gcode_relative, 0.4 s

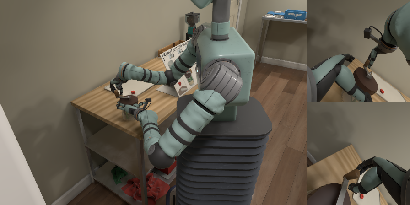R 494 -239 144, -3 -24 -97, 85 -52 10, 37, tips 13 15 104, 20 65 106, 5 65 105. L 400 -139 139, 5 -99 -14, -100 -5 0, 81, tips 13 30 91, 17 -108 92, 4 -109 92. Base. Camera 185 883 779, 8 -84 -53, -100 -7 -4

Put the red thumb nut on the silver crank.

T1 G91 G1 X-0.1 Y-0.7 Z9.5 A0.0 B0.0 C0.0 S39.5
